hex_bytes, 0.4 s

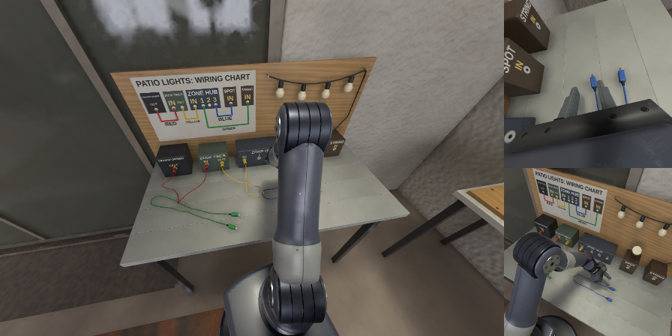R 245 586 562, 70 67 24, 32 1 -95, 36. Camera 661, -1 70 71, 100 1 0

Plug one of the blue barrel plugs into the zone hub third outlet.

7E184D8E178E7EF863ACA
